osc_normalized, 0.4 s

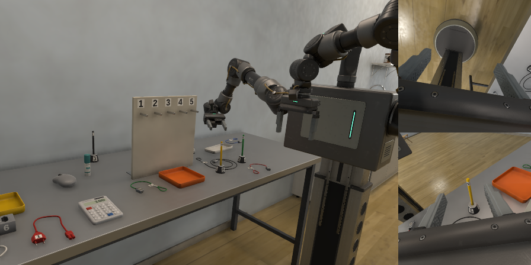R 142 -547 200, 50 81 -29, 85 -53 0, 66. L 314 -39 304, 0 0 -100, 0 -100 0, 110. Base. Camera 1206 424 503, -67 -70 -23, -73 68 7

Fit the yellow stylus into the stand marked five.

[-0.054, -0.091, 0.156, -0.022, 0.005, 0.000, -0.20, 0.000, 0.000, 0.000, 0.000, 0.000, 0.000, -1.00, 0.000, 0.000, 0.000]
